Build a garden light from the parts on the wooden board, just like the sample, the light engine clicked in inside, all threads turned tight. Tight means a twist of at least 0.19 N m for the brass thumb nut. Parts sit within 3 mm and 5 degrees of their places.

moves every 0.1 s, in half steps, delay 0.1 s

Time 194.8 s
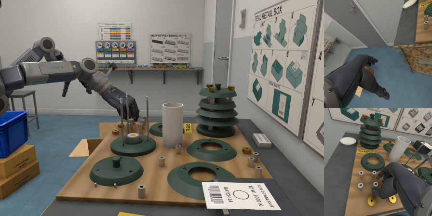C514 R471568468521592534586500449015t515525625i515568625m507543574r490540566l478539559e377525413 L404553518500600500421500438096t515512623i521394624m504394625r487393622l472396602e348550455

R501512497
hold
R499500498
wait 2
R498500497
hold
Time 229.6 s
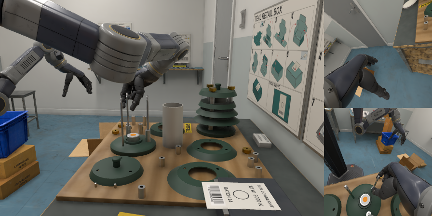C514 R473545437472592471428500569016t515525624i515569626m507543574r490541566l478539560e479504366 L405553517500600500421500438096t515512623i521394624m504394625r487393622l472396602e348550455

R495424518500502500500e514460517
R491472549500508500500e506480539
R489522570498512501500e498502552
R491556570500512500500e492518553
R493580558500510500500e485528543
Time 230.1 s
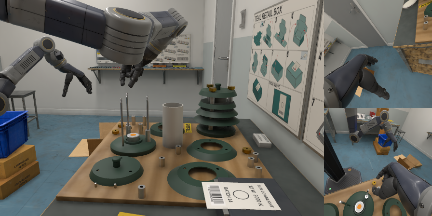C514 R472532446470591472432500573015t515526624i515569626m507543574r490541566l478539560e481497373 L405553517500600500421500438096t515512623i521394624m504394625r487393622l472396602e348550455

R492592542500508500500e483534535
R495596525502506499500e482536527
R498594511
R498580504
R497560499
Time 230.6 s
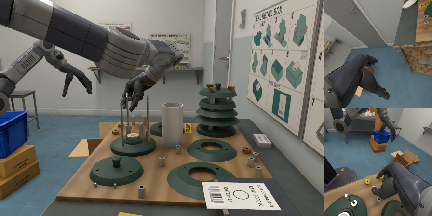C514 R470556457468591474437500577015t515526624i515569626m507543574r490541566l478539560e477506382 L405553517500600500421500438096t515512623i521394624m504394625r487393622l472396602e348550455

R499534498
R499514498
hold
R499500498
hold
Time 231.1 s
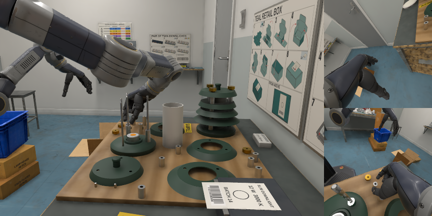C514 R470566457469591474437500577015t515526624i515569626m507543574r490541566l478539560e474510383 L405553517500600500421500438096t515512623i521394624m504394625r487393622l472396602e348550455

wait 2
R497510499
R496520501
R496522501
R497518499
R499512498
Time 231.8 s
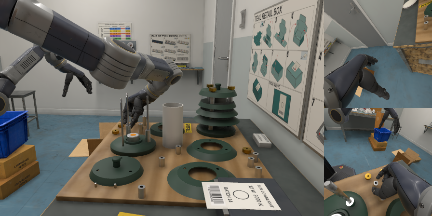C514 R470569458469591474437500577015t515526624i515569626m507543574r490541566l478539560e473511384 L405553517500600500421500438096t515512623i521394624m504394625r487393622l472396602e348550455

hold
R499500498
hold
hold
R497500499
R496498501
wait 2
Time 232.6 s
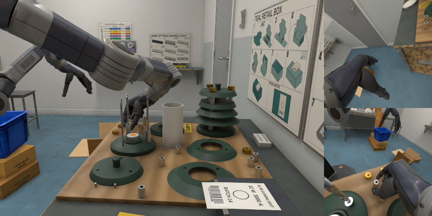C514 R470571458469591474437500577015t515526624i515569626m507543574r490541566l478539560e473512385 L405553517500600500421500438096t515512623i521394624m504394625r487393622l472396602e348550455

hold
Rt500504500i500494500
hold
Rt500504500i500494500
Rt500504500i501494500
Ri501494500
